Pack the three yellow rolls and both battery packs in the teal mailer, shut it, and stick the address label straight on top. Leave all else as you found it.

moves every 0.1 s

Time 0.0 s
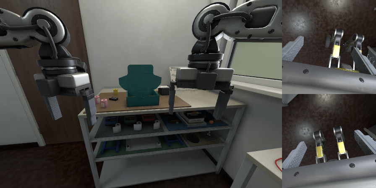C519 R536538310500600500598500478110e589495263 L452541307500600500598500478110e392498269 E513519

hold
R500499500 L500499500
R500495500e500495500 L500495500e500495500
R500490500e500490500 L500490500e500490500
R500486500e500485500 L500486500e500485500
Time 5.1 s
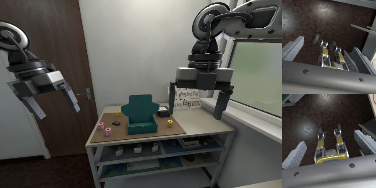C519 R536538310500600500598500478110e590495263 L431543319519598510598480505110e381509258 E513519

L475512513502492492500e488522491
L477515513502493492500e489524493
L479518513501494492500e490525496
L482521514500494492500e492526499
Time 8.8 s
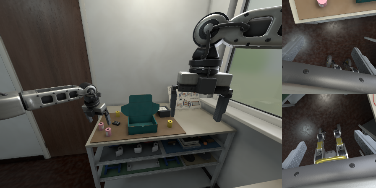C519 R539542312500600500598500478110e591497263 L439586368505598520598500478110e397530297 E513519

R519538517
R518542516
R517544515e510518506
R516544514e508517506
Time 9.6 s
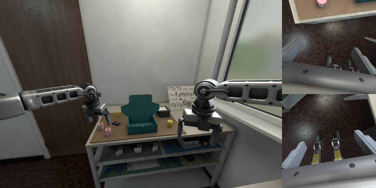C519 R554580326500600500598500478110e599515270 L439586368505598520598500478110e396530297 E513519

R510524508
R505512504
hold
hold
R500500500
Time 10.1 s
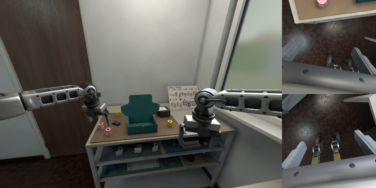C519 R557586328500600500598500478110e600518271 L439586368505598520598500478110e396530297 E513519

B501500501
R500500500 B509500506
B524500516
B539501526
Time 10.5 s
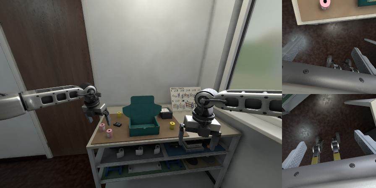C519 R557586328500600501598500478110e600518269 L439585368505598521598500478110e397531297 E513519

B548502532
R499501502 L499501501 B550502533
B545501530
L500499499 B534500523
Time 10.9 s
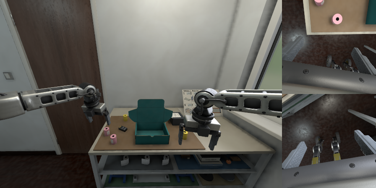C519 R557586328500600500597500478110e599518268 L439586368505598520598500478110e396530295 E513519

B517500512
R501499498 L501499498 B507500502
B510500496
B522500493
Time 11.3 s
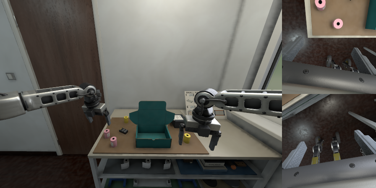C519 R557586328500600500598500478110e599519272 L439585368505598521598500478110e396531296 E513519

R501502503 B535500491
B546500489
B554499487
B559499486
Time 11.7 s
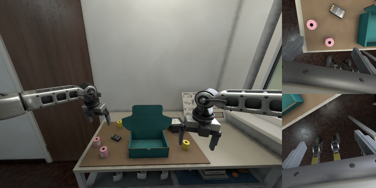C519 R557586328500600500598500478110e599518269 L439586368505598520598500478110e395531293 E513519

B562499485
B564499484
B563499485
B559499486
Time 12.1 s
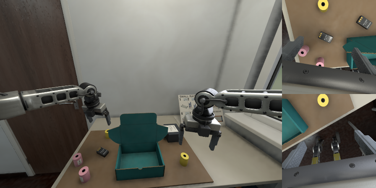C519 R557586328500600500597500478110e599518268 L439586368505598520598500478110e395530293 E513519

B554500487
B546500488
B537500491
B526499493
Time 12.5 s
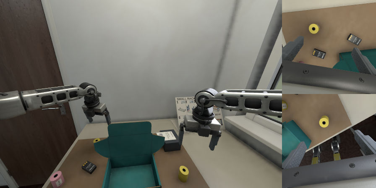C519 R557586328500600500597500478110e599518269 L439586368505598520598500478110e396530294 E513519

B515500496
hold
hold
hold
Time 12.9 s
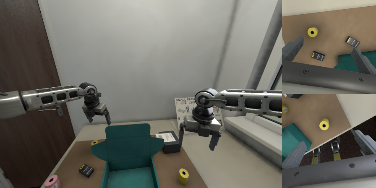C519 R557586328500600500598500478110e600518271 L439586368505598520598500478110e397530297 E513519

hold
hold
hold
hold
E497506
